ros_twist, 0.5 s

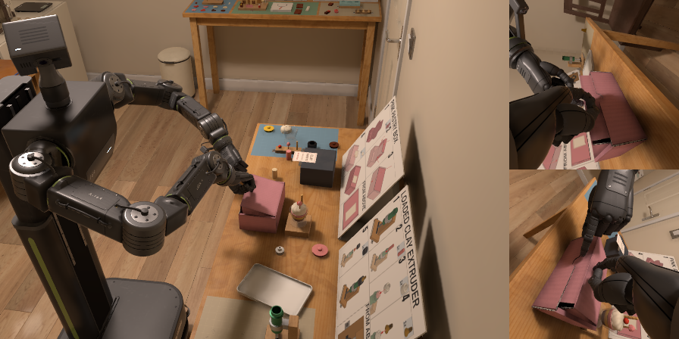R 527 45 102, 36 -17 -92, 33 94 -5, 0, tips 27 66 79, 24 92 102, 5 34 54, -8 32 49, -18 32 46. L 503 169 84, 65 5 -76, -16 98 -7, 0, tips 28 -66 79, 24 -92 102, 4 -34 54, -8 -31 50, -18 -32 45. Base. Camera 737 -993 1029, -14 78 -61, 99 14 -4

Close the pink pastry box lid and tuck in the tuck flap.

right_twist: {linear: {x: -0.005, y: 0.000, z: -0.049}, angular: {x: 0.00, y: 0.00, z: 0.00}}
right_gripper: {position: 0.000}
right_thumb: {thumb_x: 0.000, thumb_y: 0.000, thumb_z: 0.000}
right_index: {index_x: 0.002, index_y: 0.002, index_z: -0.001}
right_middle: {middle_x: 0.000, middle_y: 0.000, middle_z: 0.000}
right_ring: {ring_x: 0.000, ring_y: 0.000, ring_z: 0.000}
right_little: {little_x: 0.000, little_y: 0.000, little_z: 0.000}
left_twist: {linear: {x: -0.027, y: 0.132, z: 0.127}, angular: {x: 0.00, y: 0.00, z: 0.00}}
left_gripper: {position: 0.000}
left_thumb: {thumb_x: 0.000, thumb_y: 0.000, thumb_z: 0.000}
left_index: {index_x: 0.001, index_y: -0.002, index_z: 0.000}
left_middle: {middle_x: 0.000, middle_y: 0.000, middle_z: 0.000}
left_ring: {ring_x: 0.000, ring_y: 0.000, ring_z: 0.000}
left_little: {little_x: 0.000, little_y: 0.000, little_z: 0.000}
cmd_vel: {linear: {x: 0.000, y: 0.000}, angular: {z: 0.000}}
